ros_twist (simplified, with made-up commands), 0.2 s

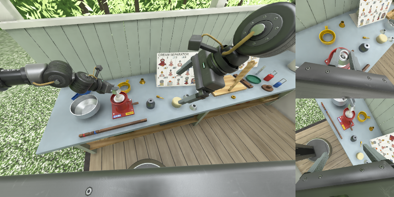R 372 -135 1204, 30 41 -86, 95 -10 28, 110. L 580 183 1009, 58 -41 -71, -58 -81 0, 28. Base. Camera 125 -5 1449, 62 -3 -78, -5 -100 0

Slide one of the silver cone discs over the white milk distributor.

right_twist: {linear: {x: 0.000, y: 0.000, z: 0.000}, angular: {x: 0.00, y: 0.00, z: 0.00}}
right_gripper: {position: 0.110}
left_twist: {linear: {x: -0.003, y: -0.003, z: -0.118}, angular: {x: 0.00, y: 0.00, z: 0.00}}
left_gripper: {position: 0.001}
cmd_vel: {linear: {x: 0.000, y: 0.000}, angular: {z: 0.00}}
